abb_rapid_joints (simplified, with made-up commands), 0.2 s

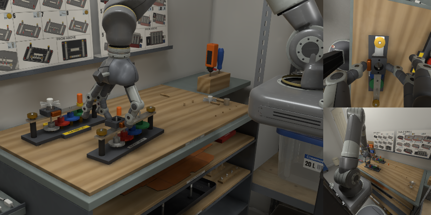R joints -13 31 27 109 -34 50 36, 486 298 1001, 2 1 -100, 100 4 2, 49, tips 0 -39 176, 30 95 176, 0 33 178, -30 95 176. Torso joints 835. Base. Camera -183 1071 1375, 53 -79 -32, -82 -57 4
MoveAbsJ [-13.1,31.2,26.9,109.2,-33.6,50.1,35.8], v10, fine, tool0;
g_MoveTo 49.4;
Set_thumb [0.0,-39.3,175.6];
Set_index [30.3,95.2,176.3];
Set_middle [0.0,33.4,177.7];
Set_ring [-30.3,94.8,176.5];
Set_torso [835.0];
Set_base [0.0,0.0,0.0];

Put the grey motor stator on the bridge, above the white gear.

MoveAbsJ [-13.4,31.9,26.6,109.2,-33.8,49.4,36.4], v40, fine, tool0;
g_MoveTo 34.6;
Set_thumb [0.0,-26.9,172.9];
Set_index [30.3,95.1,176.4];
Set_middle [0.0,16.7,173.3];
Set_ring [-30.3,94.7,176.5];
